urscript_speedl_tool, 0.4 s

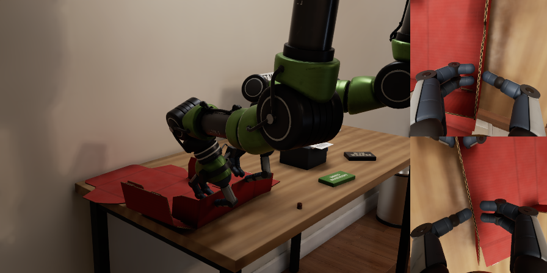R 95 428 1119, -42 90 -5, -67 -28 69, 12, tips 0 -19 127, 12 10 129, -12 10 129. L 23 454 1025, 2 91 42, 76 26 -60, 11, tips 0 14 129, 12 -14 130, -12 -14 130. Base. Camera 501, 0 27 96, 100 -1 0

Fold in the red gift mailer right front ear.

speedl(in_tool([-0.029, -0.025, -0.059, 0.11, -0.09, 1.25]), a=5) # right
rq_move(196) # right
set_thumb([0.000, 0.006, 0.003]) # right
set_index([0.000, 0.007, 0.001]) # right
set_middle([0.000, 0.008, 0.001]) # right
speedl(in_tool([0.000, 0.000, 0.000, 0.02, -0.01, 0.01]), a=5) # left
rq_move(248) # left
set_thumb([0.000, 0.006, 0.000]) # left
set_index([0.000, 0.014, 0.000]) # left
set_middle([0.000, 0.015, 0.000]) # left
set_base([0.000, 0.000, 0.000])
